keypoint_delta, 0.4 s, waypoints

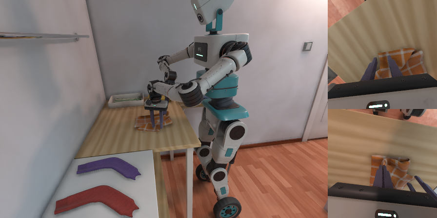R -24 495 1087, -23 97 -8, 12 -5 -99, 3. L -69 510 922, -2 100 5, -97 -3 25, 40. Base. Camera 1322, -2 40 92, 100 6 0

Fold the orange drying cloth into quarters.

R500500500501499495500500504 L501517500 B500500500
